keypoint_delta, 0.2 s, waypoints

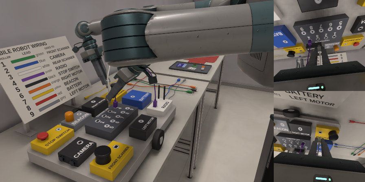R -150 372 1006, 38 91 -18, 44 0 90, 16. L -104 366 821, -56 78 28, -45 0 -90, 16. Base. Camera 542, 0 39 92, 100 0 0

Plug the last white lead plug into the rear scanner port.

R500524500506501514492501486 L500524500507500514492500486 B500500500
